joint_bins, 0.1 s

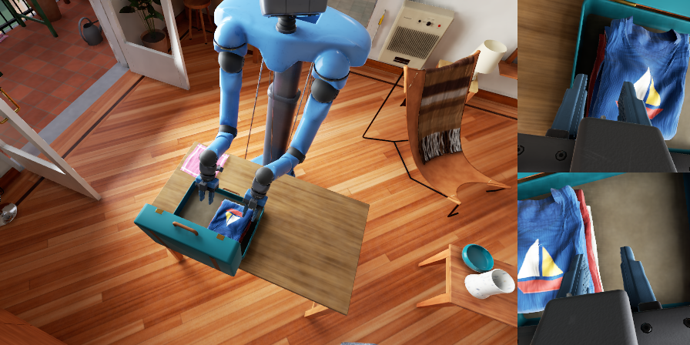R joints -11 15 110 -1 -98 12, 582 -118 166, 44 7 -90, 0 -100 -8, 36. L joints -15 14 112 -3 -96 15, 580 99 175, 50 -8 -86, 0 -100 9, 36. Torso joints 674. Base. Camera 1016 278 1310, -50 -17 -85, -39 92 4

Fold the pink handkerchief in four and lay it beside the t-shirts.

128 129 127 128 128 128 97 129 128 127 129 128 128 98 128 122 117 128
